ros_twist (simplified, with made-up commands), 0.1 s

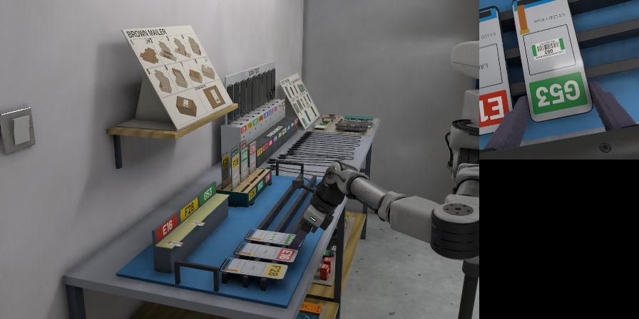R 667 -79 40, 46 -20 -87, -40 -92 0, 71. Camera 894 1137 632, -6 -96 -28, -100 6 -1

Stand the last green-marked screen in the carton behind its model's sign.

twist: {linear: {x: 0.000, y: -0.001, z: 0.034}, angular: {x: 0.03, y: -0.03, z: 0.00}}
gripper: {position: 0.068}
